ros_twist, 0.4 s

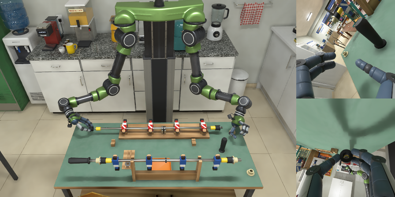R 438 -475 913, 16 76 -62, -97 -1 -26, 25, tips 0 -20 145, 12 22 146, -12 21 146. L 550 471 945, 96 -17 -21, -27 -48 -84, 43, tips 0 30 130, 12 -29 131, -12 -29 131. Base. Camera 1513 -24 2022, -78 -4 -62, -2 100 -3

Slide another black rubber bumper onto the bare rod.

right_twist: {linear: {x: 0.002, y: 0.057, z: 0.003}, angular: {x: -0.01, y: -0.01, z: 0.02}}
right_gripper: {position: 0.010}
right_thumb: {thumb_x: 0.000, thumb_y: 0.000, thumb_z: 0.000}
right_index: {index_x: 0.000, index_y: 0.000, index_z: 0.000}
right_middle: {middle_x: 0.000, middle_y: 0.000, middle_z: 0.000}
left_twist: {linear: {x: 0.000, y: 0.000, z: 0.000}, angular: {x: 0.00, y: 0.00, z: 0.00}}
left_gripper: {position: 0.043}
left_thumb: {thumb_x: 0.000, thumb_y: 0.000, thumb_z: 0.000}
left_index: {index_x: 0.000, index_y: 0.000, index_z: 0.000}
left_middle: {middle_x: 0.000, middle_y: 0.000, middle_z: 0.000}
cmd_vel: {linear: {x: 0.000, y: 0.000}, angular: {z: 0.000}}
